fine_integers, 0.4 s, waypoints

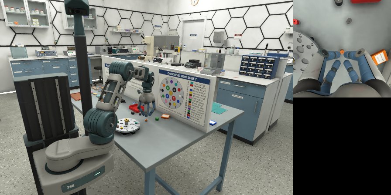R -68 570 914, 0 0 -100, 73 68 0, 21, tips 0 -20 157, 20 0 157, 0 20 158, -20 0 157. Base. Camera 762 -120 1407, -73 60 -33, 63 77 2
-6768,56991,91373,12557,28788,13,2084,0,-1996,15744,1983,0,15734,0,1989,15755,-2021,0,15742,0,0,0

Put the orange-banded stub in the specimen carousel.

-7120,56947,87273,12552,28803,20,2052,0,-1933,15770,1905,0,15728,0,1998,15751,-1948,0,15740,-8,0,1
